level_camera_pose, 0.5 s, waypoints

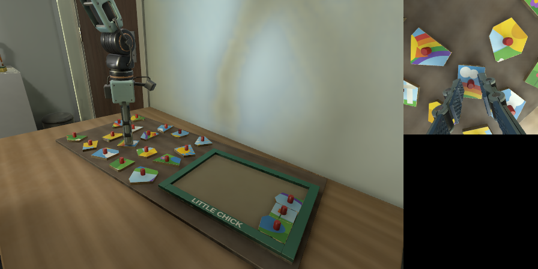R -226 298 635, 0 100 1, 30 1 -95, 28. Base. Camera 1061, 2 41 91, 100 -4 0
R443574409500600501530501405028 B500500500

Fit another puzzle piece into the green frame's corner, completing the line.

R443574409500600501531501405000
